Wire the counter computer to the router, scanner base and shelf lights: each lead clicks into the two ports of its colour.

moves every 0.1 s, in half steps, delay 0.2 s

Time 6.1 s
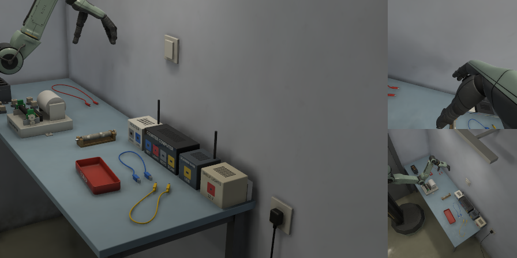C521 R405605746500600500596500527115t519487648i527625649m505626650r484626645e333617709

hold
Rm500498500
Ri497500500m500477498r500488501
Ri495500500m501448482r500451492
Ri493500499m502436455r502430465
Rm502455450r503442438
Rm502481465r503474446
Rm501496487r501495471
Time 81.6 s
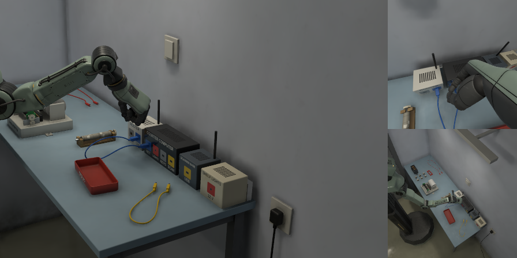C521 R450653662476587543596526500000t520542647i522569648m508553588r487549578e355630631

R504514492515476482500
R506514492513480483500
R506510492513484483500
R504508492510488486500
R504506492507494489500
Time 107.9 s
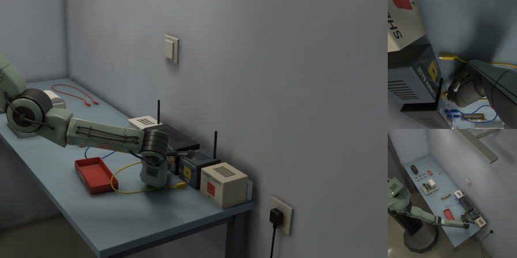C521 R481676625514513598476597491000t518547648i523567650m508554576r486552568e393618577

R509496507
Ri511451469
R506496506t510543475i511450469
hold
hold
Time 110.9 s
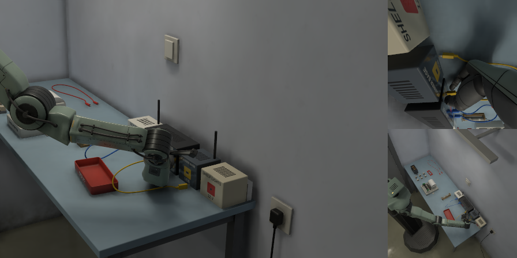C521 R483676625514513598475596490009t520536649i521575650m508553587r487548580e395616577

R503482473489498493500
R498486482483496489500
R493492492478496486500
R492492496476496485500
R490488495475496483500
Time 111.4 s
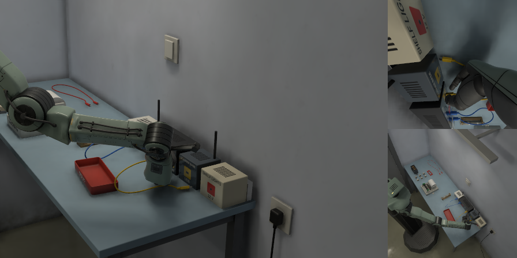C521 R484672618513520597480596483007t520538649i521574650m508552590r487548580e394617575

R489482493475498483500
R488478489475500483500
R488474489477502483500
R486474490479502484500
R488476489483502487500
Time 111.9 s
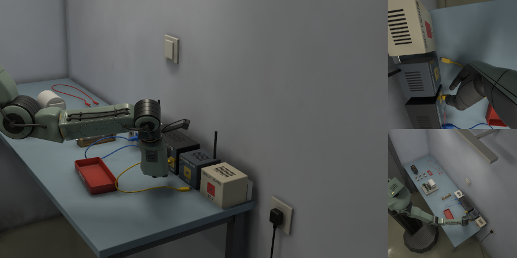C521 R482669615516541590495591459007t520538649i521574650m508552590r487548580e384624579

R488476491487504488500
R491480493490504491500
R492486494494502494500
R497492497497500497500
hold
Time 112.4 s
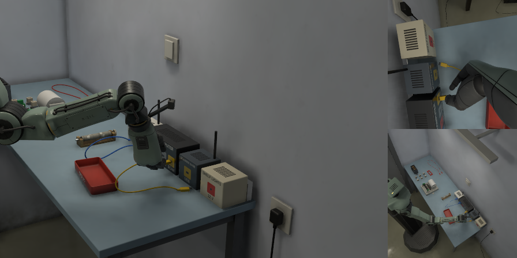C521 R479663612525552581505583445007t520538649i521574650m508552590r487548580e376629581

hold
R499500504495498498500t500499500i500501500
R498500507488496496500
R498502511483494493500
R496504514478492491500
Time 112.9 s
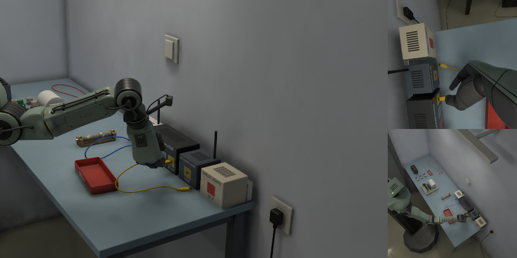C521 R478662612526554580507581442007t520538649i521574650m508552590r487548580e375630582

R495504517473488490500
R498502518471488489500
R498504518470488487500
R495506517470488487500
R495506517470486487500
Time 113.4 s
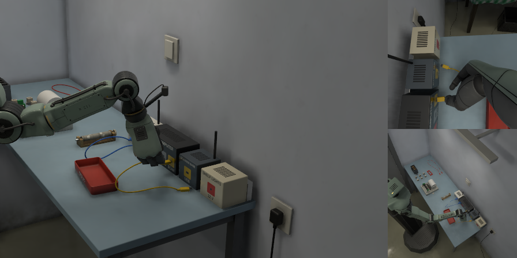C521 R477663615524569568519565427008t520537649i521575650m508552590r487548580e372631587

R495506517470486487500
R495504517470486487500
R495500517472486487500
R493500517472486487500
R494504519472486487500
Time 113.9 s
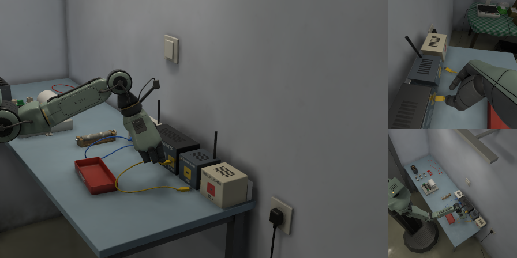C521 R476665619526583549536539415008t520537649i521575650m508552590r487548580e368632592

R494504519474486488500
R495504517477486489500
R496504512480490490500
R495504510484492491500
R497500510489494493500
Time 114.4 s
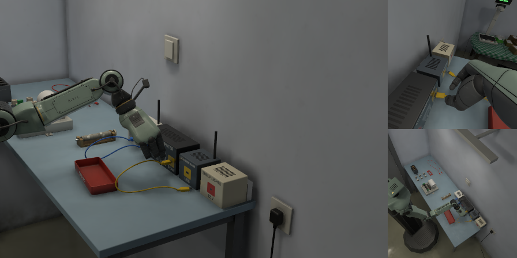C521 R475666623530590530551511415008t520537649i521575650m508552590r487548580e362634596

R498500505492496496500
R499500503
hold
hold
hold
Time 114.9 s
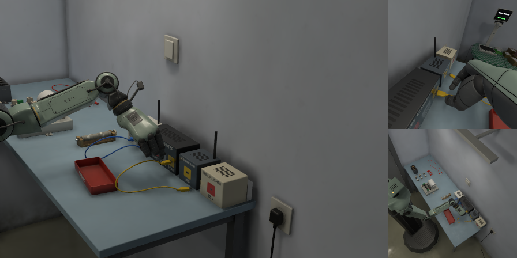C521 R474667625534591522556500417008t520537649i521575650m508552590r487548580e360635596

R504506501
R507516502
R507524502
R507528502
R505526502
R503522501
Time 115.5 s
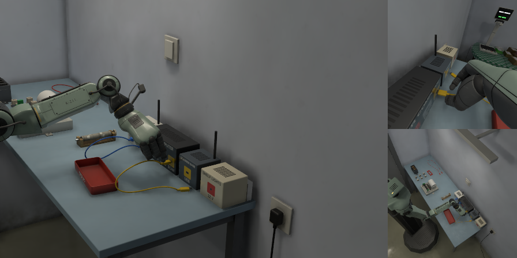C521 R476670625534591523556500417008t520537649i521575650m508552590r487548580e360634597

R500516500
R500508500
R500504500
hold
R500500500
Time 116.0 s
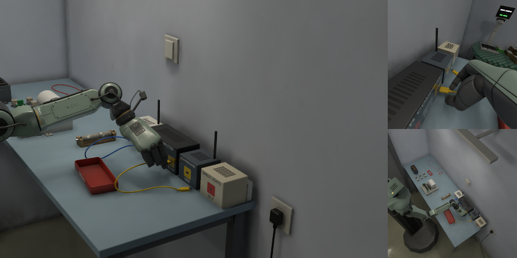C521 R476675625534591523556500417008t520537649i521575650m508552590r487548580e361634597

hold
Rt500502500i500499500
Rt499505500i500496500
hold
Rt500505500i501495500
Rt500504500i500501500
Rt500504500
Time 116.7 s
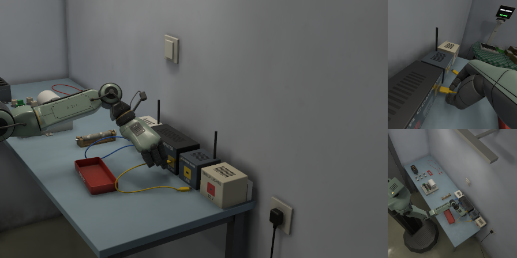C521 R476675625534591523556500417003t519541649i521572650m508552590r487548580e361634597

Rt501506498i501492498m500500499
Rt502517493i503479493m500500496r500500497
Rt503521491i505475490r500500496
Rt503521491i504477490m500500496
Rt504525489i505473487m500500496r500500497
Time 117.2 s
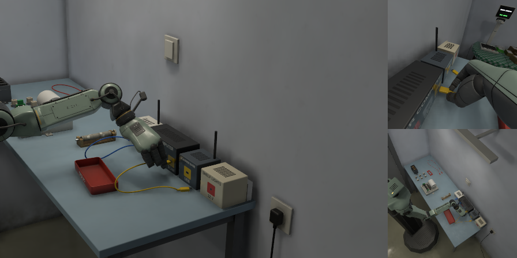C521 R476676625534591523556500417000t519547647i522568650m508552588r487548579e360634597

Rt504530486i505469484m500500496r500500497
Rt504525489i505473488m500500496r500500497
Rt504529486i506469484m500500496r500501497
R503500503t506536481i508462479m500500496r500501497
R506500506t506540478i508458475m500500497r500501497
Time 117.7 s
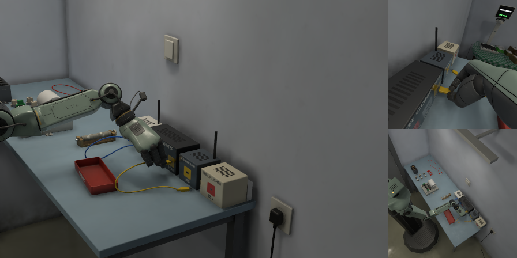C521 R476675625534591523556500417000t519548647i522567649m508553582r487548573e360634597

R510498509t507542476i509457473m500501497r500501497
R511498513
R514498516i510456473m500501498r500501498
R516498520r500502499
R516498522
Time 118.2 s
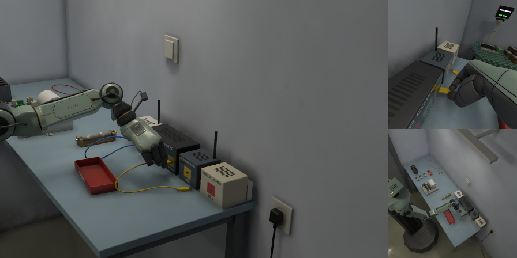C521 R477676625533592522555500417000t518550646i522567649m508554577r487550569e362634597

hold
R514498522
hold
hold
R511496526502508499500
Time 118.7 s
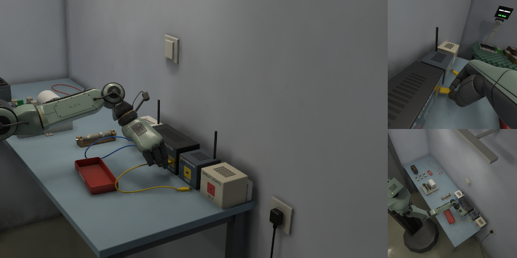C521 R478676625533592521554500416000t516552646i522569650m508554576r487552568e363633598

R511496530502520499500
R511498532502518499500
R511498530502510499500i511452471
R511496524502504499500
hold
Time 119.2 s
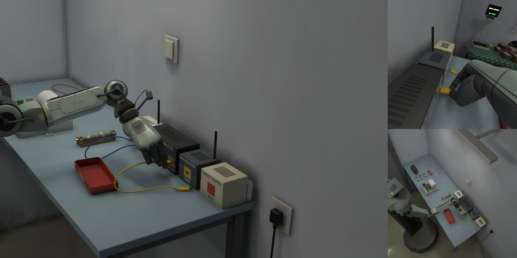C521 R477676627535592517544500410000t515554645i521571650m508554576r487552568e366631601

hold
R508498512502498499500t510535480i510452473
R504498505500500500500t508524488i508462481m500500502r500499502
R501500504t505500499i502485494m500499508r500497507
R501500502t504483503i500503499m500497510r500498508
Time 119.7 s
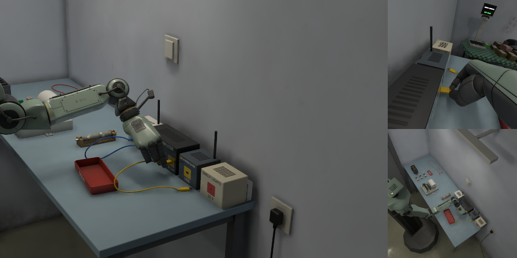C521 R477675627536592515540500408000t515555645i521571650m508554576r487552568e367631603

Rt503482503i499507500m499499510r500499507
R503498501t503483503i499509501r500499506
R500496500t501492501i499507501m500500503
R497488497t500499500i500502500m500500502
R494478496t500502500i500499500
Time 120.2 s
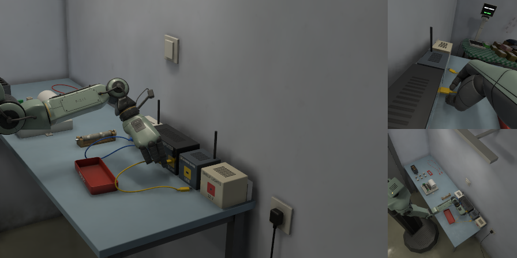C521 R477675628536592515540500408009t519536648i521576650m508552588r487549578e367631602

R491468493t500502500
R486458490
R480454486
R477454483
R475456483
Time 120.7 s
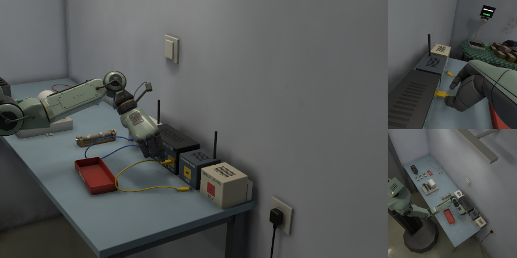C521 R475668626536592516540500408011t520535649i521577650m508552590r487548580e365632601

R478464486
R484474491
R494486496
hold
R500500500
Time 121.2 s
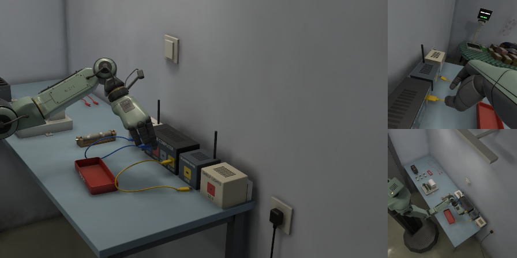C521 R469657622536592516540500408010t520535649i521577650m508552590r487548580e362633599

hold
hold
Rt499495501i499507502
Rt499481503i498523503
Rt500465502i499536501
Rt501460498i500538496
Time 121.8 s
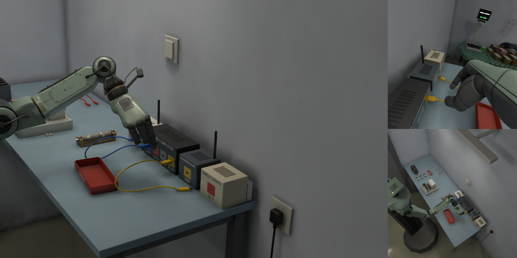C521 R469656622536592515540500408016t519532649i520582651m508552590r487548580e362633599

Rt501471495
Rt500485496i500511497
hold
hold
hold
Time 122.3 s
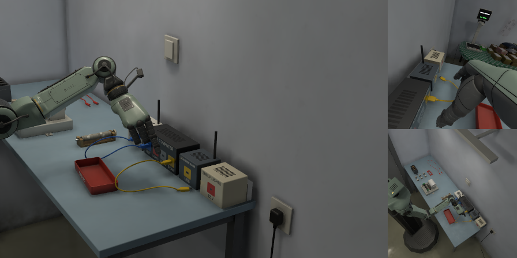C521 R469656622536592515540500408080t520488647i520622649m508552590r487548580e362633599

hold
R511500488t500507502i500498501
R523502475499500498500t500511501i500494501
R533510461t500513501i500491501
R538518452497502499500t500512500i500491501
R540530445497502497500t500511500i500491500
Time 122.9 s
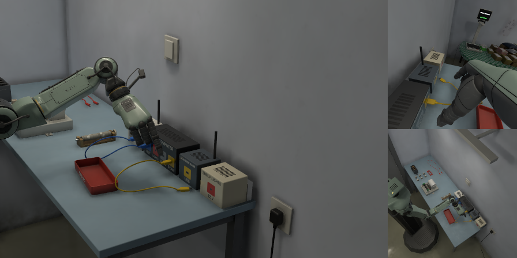C521 R471657619536592515540499408075t519493649i520621649m508552590r487548580e363633599

R539544442499502496500t500510499i500490500
R532554442t500510495i500489500
R526556448499502498500t501511487i500490494
R518552460t502511482i500490488
R511542473t502507486i502491484
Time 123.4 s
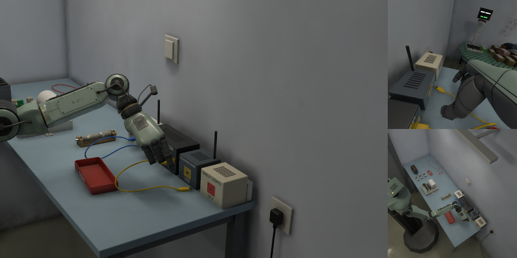C521 R482666605537592514539498408048t520512647i520605650m508552590r487548580e366633594

R506530481t501507493i502491487
R504518488499502498500t500507498i502491493
R502508493t500505498i500498500m500500499
Rt501512496i501491498m500500497r500500497
Rt500496500i500497499m500501500r500500501
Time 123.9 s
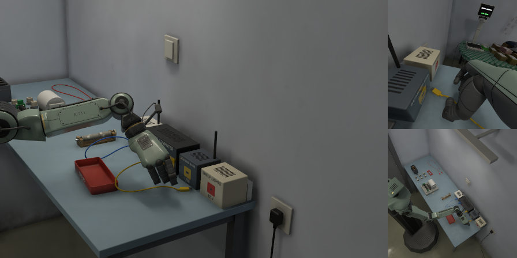C521 R486677597538592513538497408025t522526629i522588631m508552590r487548580e366633592

Rt500497501i500500498m500500501r500500501
R501500502t500498502i500501500
R510506503i500498500
R519512506t500503499i500496499
R527518510500498500500t501509497i502490497m500500497r500500497
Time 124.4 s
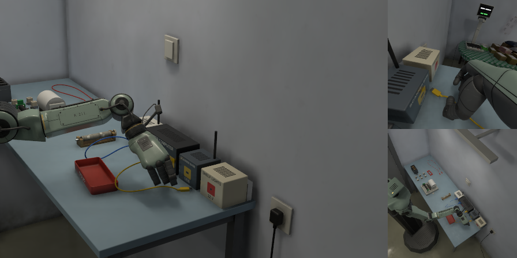C521 R486677597539591513538497407021t522528629i523584630m508552589r487548580e366633592

R530520513t500501500i500499500m500500501r500500499
R530522513t500501500i500498500m500500501
R527524511t499497502i499504502r500500502
R517524507t500498501r500500501
R508522504
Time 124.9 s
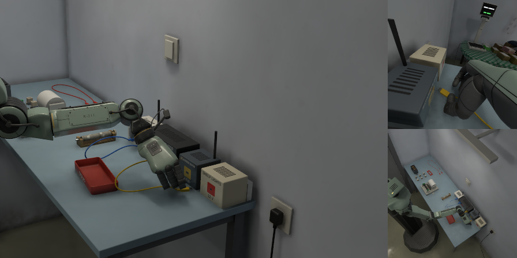C521 R493682600538591513539497408013t522533628i523578630m508552589r487548579e373629594

R500516500i500501500
R498508501
hold
R500502500
hold
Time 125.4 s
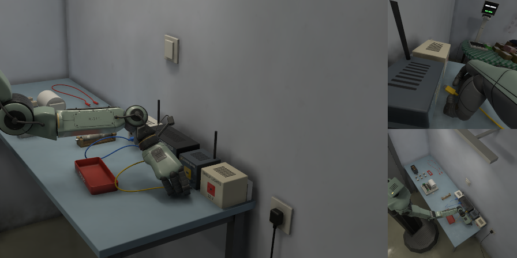C521 R495687601539591513539497408016t522532629i523581631m508552590r487548580e376628595

hold
hold
Rt500504500i500496500
Rt500505500i501495500
Ri501495500
Ri501495500
